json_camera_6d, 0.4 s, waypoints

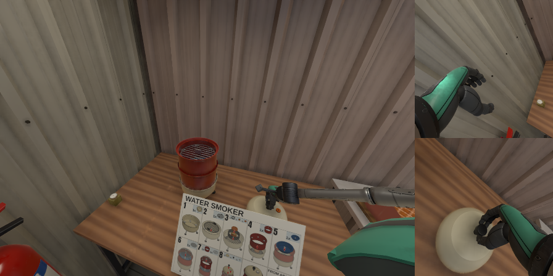R 307 323 681, -2 89 46, 26 -44 86, 26, tips 14 26 125, 24 66 126, 6 66 125, -10 40 66, -21 39 60. L -504 -71 287, -23 67 71, 48 71 -52, 58, tips 15 -10 124, 21 -83 125, 4 -83 126, -13 -84 122, -27 -86 109. Base. Head -23 26. Camera 691, 1 -89 -47
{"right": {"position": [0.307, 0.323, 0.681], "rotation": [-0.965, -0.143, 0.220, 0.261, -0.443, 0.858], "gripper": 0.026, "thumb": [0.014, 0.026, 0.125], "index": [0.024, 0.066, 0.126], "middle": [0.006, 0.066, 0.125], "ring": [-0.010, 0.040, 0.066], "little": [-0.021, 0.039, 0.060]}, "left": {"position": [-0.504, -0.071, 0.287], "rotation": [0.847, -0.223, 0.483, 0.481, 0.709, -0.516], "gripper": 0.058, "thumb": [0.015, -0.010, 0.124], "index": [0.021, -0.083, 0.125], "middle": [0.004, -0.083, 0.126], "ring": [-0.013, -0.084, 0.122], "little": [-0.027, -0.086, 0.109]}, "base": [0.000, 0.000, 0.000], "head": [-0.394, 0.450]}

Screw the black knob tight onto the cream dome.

{"right": {"position": [0.306, 0.323, 0.681], "rotation": [-0.490, -0.410, 0.769, 0.872, -0.211, 0.443], "gripper": 0.007, "thumb": [0.018, 0.052, 0.115], "index": [0.022, 0.054, 0.121], "middle": [0.006, 0.056, 0.120], "ring": [-0.010, 0.040, 0.061], "little": [-0.021, 0.040, 0.055]}, "left": {"position": [-0.504, -0.071, 0.287], "rotation": [0.847, -0.223, 0.483, 0.481, 0.708, -0.517], "gripper": 0.058, "thumb": [0.015, -0.010, 0.124], "index": [0.021, -0.083, 0.125], "middle": [0.004, -0.083, 0.126], "ring": [-0.013, -0.084, 0.122], "little": [-0.027, -0.085, 0.109]}, "base": [0.000, 0.000, 0.000], "head": [-0.394, 0.450]}
